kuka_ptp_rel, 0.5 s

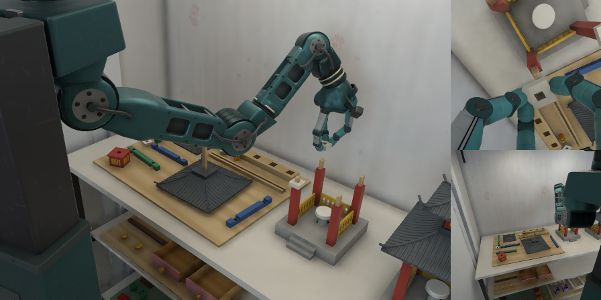R joints 36 59 79 -25 -104 -152, 513 -365 220, 0 2 -100, -22 98 2, 16, tips 0 -6 153, 32 18 152, -6 3 154. Torso joints 557. Base. Camera -465 -523 732, 79 36 -50, 42 -91 2

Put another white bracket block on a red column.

PTP_REL {A1 0.15, A2 -2.74, A3 1.27, A4 0.54, A5 2.01, A6 0.42}
GRIP(1.8)
